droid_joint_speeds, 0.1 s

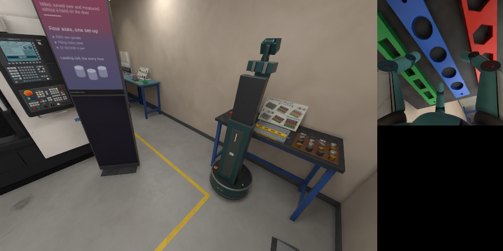R joints -35 20 92 -42 -107 -105, 451 176 48, 0 0 -100, -58 82 0, 93, tips 0 -54 153, 47 27 153, -48 27 152. Torso joints 768. Base. Camera -1334 -395 775, 65 58 -50, 68 -73 4

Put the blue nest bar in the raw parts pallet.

[-0.04, 0.10, -0.21, 0.01, 0.01, 0.17, 0.38, 0.000, 0.000, 0.000, 0.000, 0.000, 0.000, 0.000, 0.000, 0.000, 0.000, 0.000, 0.000, 0.00]
